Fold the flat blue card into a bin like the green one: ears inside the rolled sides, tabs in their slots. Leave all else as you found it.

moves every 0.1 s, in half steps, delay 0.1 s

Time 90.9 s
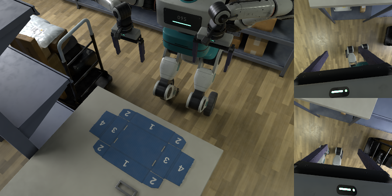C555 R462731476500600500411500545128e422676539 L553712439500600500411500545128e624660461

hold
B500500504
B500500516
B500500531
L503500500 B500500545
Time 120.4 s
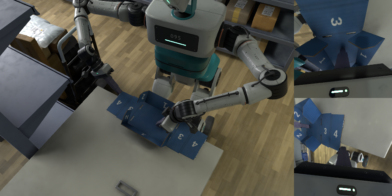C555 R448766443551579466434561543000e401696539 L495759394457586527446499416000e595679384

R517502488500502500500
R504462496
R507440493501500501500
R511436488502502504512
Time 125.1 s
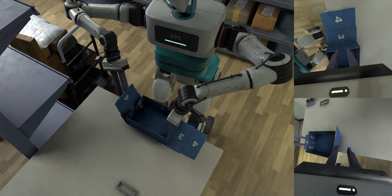C555 R458741423515584448425544549036e397685514 L510746385481598511446499416031e595665389

R553516465497502509500
R538524472499500510500
R528528480505500513500
R525526482510500515500
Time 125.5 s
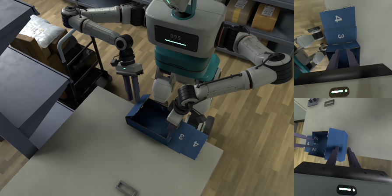C555 R469742416507584447423539550036e401680491 L510746385481598511446499416031e595664389

R517530488516498521500
R506532494518498525500 L503516500
R501534499519500526500
R500540500519500526500e554484429
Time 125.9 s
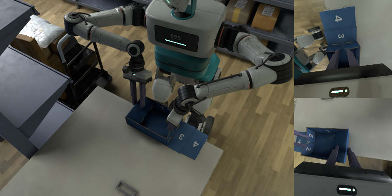C555 R473747413494589454418522553037e409676474 L510746385481598511446499416031e595664389

R496544502517500522500
R496540502515500517497
R494526503507500510500
R492512503
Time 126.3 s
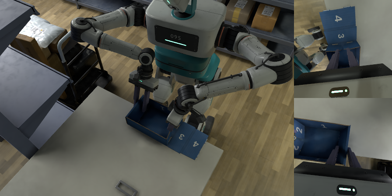C555 R473755413479591465416502554037e419674461 L510746385481598511446499416031e595665389

R486506506501500501479
R482506510
hold
R489510506504500501492
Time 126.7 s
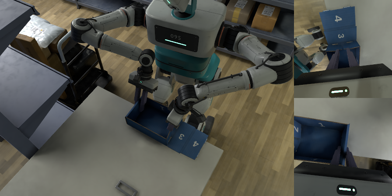C555 R471756414479591464416501554016e418674462 L510746385481598511446499416031e595664389

R490510504504502501492
R494510503504500501495
R494510503504500501495
hold
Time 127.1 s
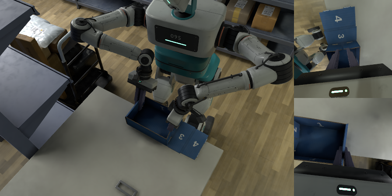C555 R471756415478591465416501554008e417674463 L510746385481598511446499416032e595665389

hold
R497510500 L503490500
L496466502501502496477
R500510500 L460458504504502496500e453480502
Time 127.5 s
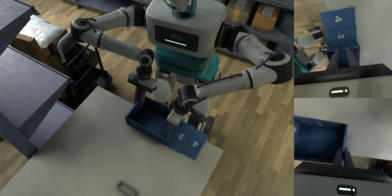C555 R471756415478591465416500554008e418674463 L511746385482598511446500416032e595664389

L425468506510500493468e412486499
L407482513510500493500e395496500
L406490521508500494500e395502505
L407496528506500494500
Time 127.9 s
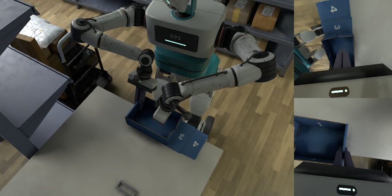C555 R471756415478591465416500554008e418674462 L497738386487598517446507416000e579662389

L409500532501500493500
L413504536498500493500
L415508540498500496500
L418518543499500499500e416514536
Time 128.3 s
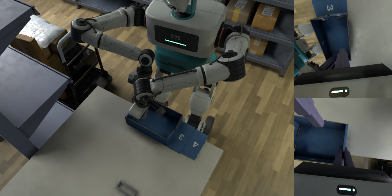C555 R471756414477591465416500555008e418674462 L477738393492598519446512417000e556664393

L427526541
L457520525
L485508507
L499500499
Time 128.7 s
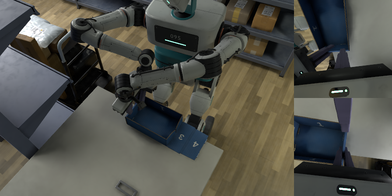C555 R471756414478591466416500555008e418674462 L463742402494598519446512417000e541668399

hold
hold
hold
L500500497
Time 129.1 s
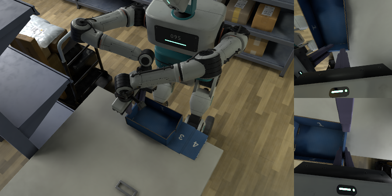C555 R471756414478591466416500555008e418674462 L463742402493598518446512417000e541668399

hold
hold
hold
R499510501500500500508 L500516497
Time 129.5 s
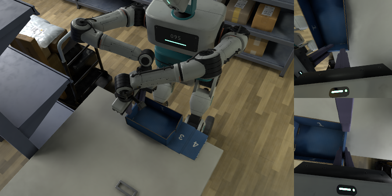C555 R471756414478591466416500555008e418674462 L463742401493598518446512417000e541668399

L500530497
R499512501 L500536500
L500544500
R499514501503498500508 L500546500
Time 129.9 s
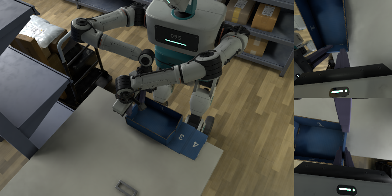C555 R471756414477591465416500555009e418674462 L463744401492598518446511416000e542669398

hold
R500514500504500498508
hold
hold
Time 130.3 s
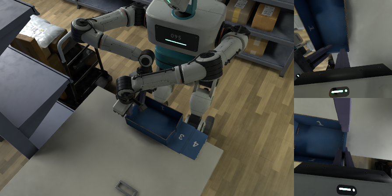C555 R471757415477591465416500555009e418675462 L463744401491598519446511416000e542669398

R499506499501500499515 L500514500
R499500499501500499517 L506486497
R499468499 L535466478e530472492
R503434500 L568454457500502500500e562462479
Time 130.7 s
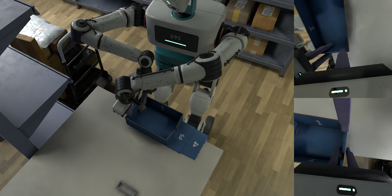C555 R470758414478591466416500555026e418675462 L463744401493598519446512417000e542669398

R503418500 L586466447499510504500
R500422497501500499482 L588484446500520508500
R508446488507496487500 L581494450500528511500
R518474481511494477474 L574498457500534514500e586506474
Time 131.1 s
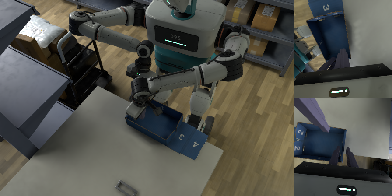C555 R471742414479592466416501554026e417667467 L480736390491598519439509421000e560664392

R521494475511494469500 L566498463499536516500
R525502471509494467500 L561498467497534514500
R526516470506494467500 L559500470497534514500
R528530468503496467500 L560500472499534516500
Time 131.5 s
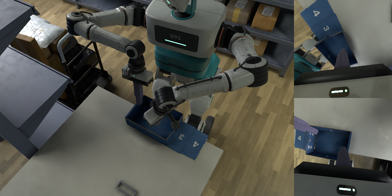C555 R475738409500596473415514551000e413672469 L495736382484597521421500439000e578666387

R528544468502496466500 L562500473498534517500
R530554468501496465500 L562502476495534517500
R530566468498498465500e485564507 L562506482495532517500e574518507
R529572472496500469500 L562510487495532517500
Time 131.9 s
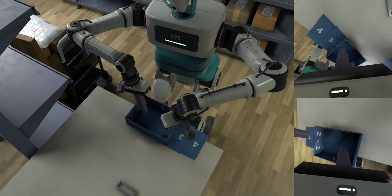C555 R482747402525594476420534549000e410684470 L509736376477595523409487462000e595671386

R517556485497500480500 L562514493493532519500
R506532497 L562516496492530520500
R501516501 L562518499491530519500
R501512501 L559520501491530519500
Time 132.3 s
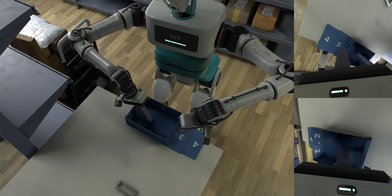C555 R485759399540588475426547548000e408694471 L522738374469592524405472485000e612677389

L558524500492530520500
L557526499492530523500
L557530499493530521500
L555536500492530520500
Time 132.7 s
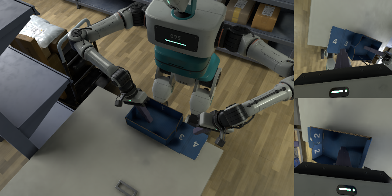C555 R485759399540588474426548548000e408694471 L535743374460588525410457509000e627685396

L554544499491530521500
L552550497491530521500
L551556499492530523500
L547558500492528520500
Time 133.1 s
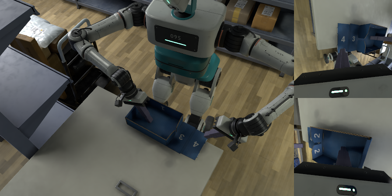C555 R485759399540588474426548548000e408694471 L547752374452583529423444531000e636692403

L530538501495516511500
hold
L499500499500502500500
L499500499
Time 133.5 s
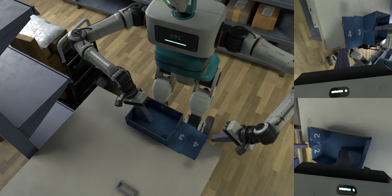C555 R485759399540588474426548548000e408694471 L554760375448579533434438543000e640695407

hold
hold
hold
L487520507
L475542515e491502489
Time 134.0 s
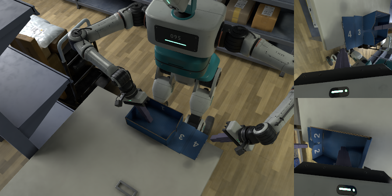C555 R485759399540588474426548548000e408694471 L554760375448579533434438543000e639695406

L471550519e488502486
L473540516
L485502510
L494462503
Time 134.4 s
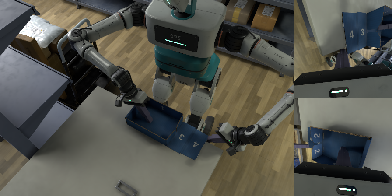C555 R485759399540588474426548548000e408695471 L548769378448579534434438543000e637696404

L496440502499500499500
L486438503497498497512
L472440495487494499500
L457440487477488501530
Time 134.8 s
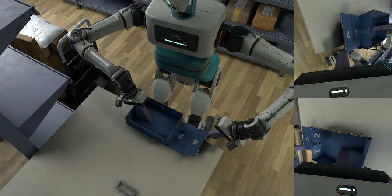C555 R485759399540588474426548548000e408694471 L546759379449580532433440543000e638694405

L449442490473486499500
L443446498473486499521
L435454510472486501500e486474489
L427462519473486502500
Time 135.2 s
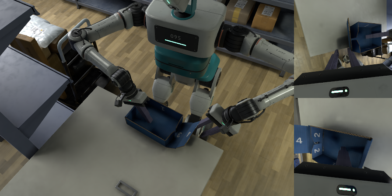C555 R485759398540588474426548548000e408694471 L536746378448585512428449547037e638691405

L423478523473486505500
L424494524476488505500
L441510524484492502500
L459520519491498497500
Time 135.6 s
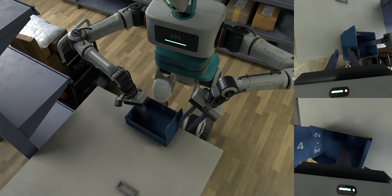C555 R485759398539588474426548548000e408694471 L520741383447584489424458550037e631685399

L469524518493500490500
L476528516491500483500
L485532510487500476500
L496534504484500473500e424470472
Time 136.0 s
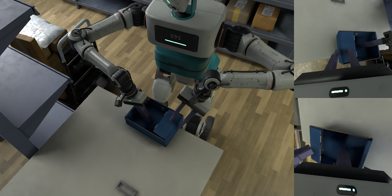C555 R485759398539588474426547548000e408694471 L513745386452586482421468552037e620682392

L500536500484498473500
L500542500485498472500
L501546499488500475497
L503544500490500482505
